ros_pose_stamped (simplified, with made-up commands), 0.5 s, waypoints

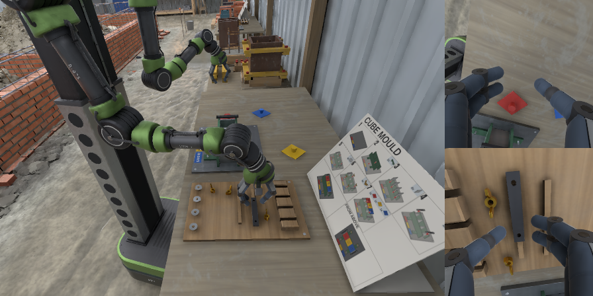R 573 -207 915, -7 -2 -100, -97 -24 7, 32, tips 0 -25 145, 12 24 146, -12 24 146. L 254 528 1013, 0 0 -100, 87 50 0, 39, tips 0 29 145, 12 -27 147, -12 -28 147. Base. Camera 638 -702 1500, -25 76 -60, 96 27 -6
right_pose: {position: {x: 0.5735, y: -0.2068, z: 0.9149}, orientation: {x: 0.788, y: -0.615, z: -0.020, w: 0.029}}
right_gripper: {position: 0.0321}
right_thumb: {thumb_x: 0.0000, thumb_y: -0.0252, thumb_z: 0.1454}
right_index: {index_x: 0.0115, index_y: 0.0239, index_z: 0.1463}
right_middle: {middle_x: -0.0115, middle_y: 0.0242, middle_z: 0.1464}
left_pose: {position: {x: 0.2537, y: 0.5282, z: 1.0128}, orientation: {x: 0.500, y: 0.866, z: -0.001, w: 0.001}}
left_gripper: {position: 0.0392}
left_thumb: {thumb_x: 0.0000, thumb_y: 0.0288, thumb_z: 0.1454}
left_index: {index_x: 0.0115, index_y: -0.0275, index_z: 0.1468}
left_middle: {middle_x: -0.0115, middle_y: -0.0276, middle_z: 0.1468}
base: {forward: 0.0000, left: 0.0000, turn_left: 0.000}

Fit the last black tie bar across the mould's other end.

right_pose: {position: {x: 0.5732, y: -0.2070, z: 0.8918}, orientation: {x: 0.785, y: -0.619, z: -0.020, w: 0.029}}
right_gripper: {position: 0.0260}
right_thumb: {thumb_x: 0.0000, thumb_y: -0.0224, thumb_z: 0.1454}
right_index: {index_x: 0.0115, index_y: 0.0213, index_z: 0.1464}
right_middle: {middle_x: -0.0115, middle_y: 0.0214, middle_z: 0.1466}
left_pose: {position: {x: 0.2540, y: 0.5282, z: 1.0128}, orientation: {x: 0.500, y: 0.866, z: -0.002, w: 0.002}}
left_thumb: {thumb_x: 0.0000, thumb_y: 0.0293, thumb_z: 0.1454}
left_index: {index_x: 0.0115, index_y: -0.0274, index_z: 0.1468}
left_middle: {middle_x: -0.0115, middle_y: -0.0275, middle_z: 0.1470}
base: {forward: 0.0000, left: 0.0001, turn_left: 0.000}
